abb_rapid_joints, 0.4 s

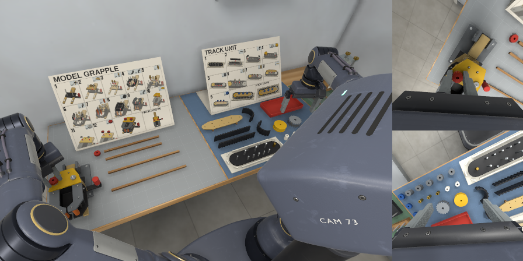R joints 0 12 -28 77 -12 83 -7, 410 -453 162, 0 0 -100, 34 94 0, 110. L joints 40 19 27 75 -28 83 -166, 450 444 125, 0 0 -100, 44 -90 0, 22. Torso joints 411. Base. Camera -43 204 749, 61 -29 -73, -39 -92 4
T_ROB_R: MoveAbsJ [-0.2,12.1,-28.3,76.6,-11.9,83.4,-6.7], vmax, fine, tool0;
T_ROB_R: g_MoveTo 110.0;
T_ROB_L: MoveAbsJ [40.0,19.1,26.9,75.1,-27.9,82.9,-166.5], vmax, fine, tool0;
T_ROB_L: g_MoveTo 22.0;
Set_torso [411.5];
Set_base [0.0,0.0,0.0];

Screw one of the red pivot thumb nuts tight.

T_ROB_L: MoveAbsJ [40.0,19.1,26.9,75.1,-27.9,83.0,-166.9], vmax, fine, tool0;
T_ROB_L: g_MoveTo 37.0;
Set_base [-0.1,-0.2,0.0];
